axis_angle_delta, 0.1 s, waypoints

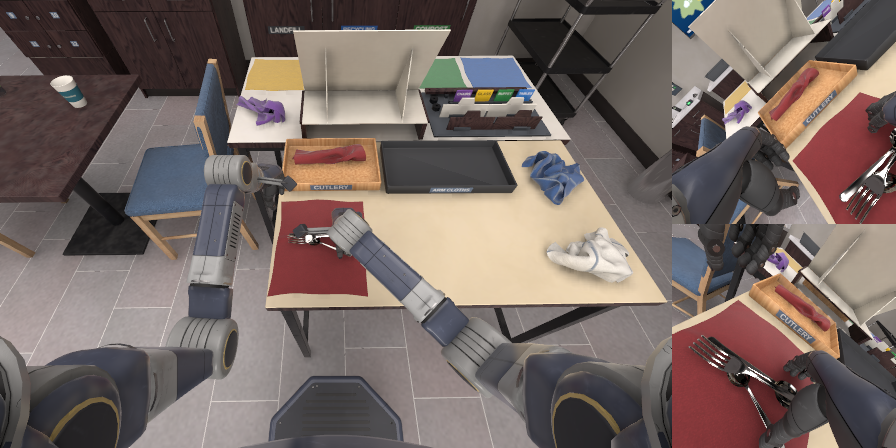R 520 -10 22, 0 0 -100, 100 2 0, 92, tips 15 -6 125, 21 101 125, 4 101 125, -12 102 121, -28 101 104. L 588 158 108, 0 0 -100, -98 20 0, 37, tips 15 -21 125, 21 -73 125, 4 -73 125, -13 -73 122, -27 -76 109. Base. Head 0 56. Camera 105 0 707, 56 0 -83, 0 -100 0

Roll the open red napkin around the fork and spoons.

right position: 0.9 0.0 -0.6; rotation: 0.15 -0.10 0.98 0.9; gripper: 9.3; thumb: 0.0 -0.2 0.0; index: 0.0 0.0 0.0; middle: 0.0 0.0 0.0; ring: 0.0 0.0 0.0; little: 0.0 0.1 -0.1
left position: -0.1 0.0 0.0; rotation: 0.10 0.19 0.98 0.5; gripper: 3.6; thumb: 0.0 -0.1 0.0; index: 0.0 0.1 0.0; middle: 0.0 0.0 0.0; ring: 0.0 -0.1 0.0; little: 0.0 0.0 0.0
base: 0.0 0.0 0.0
head: -0.6 -0.2
